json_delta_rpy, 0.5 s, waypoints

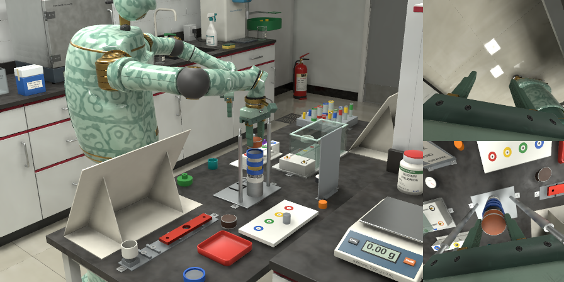R 511 -199 208, 1 0 -100, -65 -76 0, 48. L 432 580 68, 0 0 -100, -1 -100 0, 73. Base. Camera 411 -1768 794, -3 94 -35, 100 2 -3

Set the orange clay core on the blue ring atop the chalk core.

{"right": {"position": {"x": 0.9, "y": 0.3, "z": -12.1}, "rotation": {"roll": 0.8, "pitch": 0.4, "yaw": 0.1}, "grip": 0.31}, "left": {"position": {"x": 0.2, "y": 0.1, "z": 0.8}, "rotation": {"roll": 0.1, "pitch": 0.1, "yaw": 0.6}}}
